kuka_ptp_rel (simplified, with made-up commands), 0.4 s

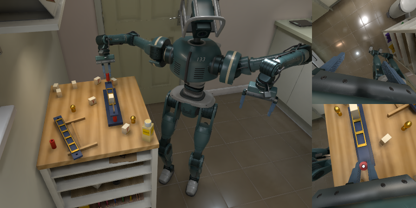R joints 101 124 -84 121 -69 87 -43, 247 -472 1117, 32 29 -90, 66 -75 0, 20. L joints 14 116 5 119 122 -94 28, 309 382 1209, 0 0 -100, 0 -100 0, 110. Torso joints 472. Base. Camera 1230 329 1845, -72 -34 -61, -44 90 2

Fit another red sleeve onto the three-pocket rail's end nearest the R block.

R: PTP_REL {A1 -0.95, A2 0.78, A3 -2.82, A4 0.47, A5 -1.25, A6 -3.10, A7 -1.40}
R: GRIP(0.1)
L: PTP_REL {A1 -0.09, A2 0.26, A3 0.36, A4 -0.30, A5 0.35, A6 -0.23, A7 -0.13}
SET_torso({t1 -2.6})
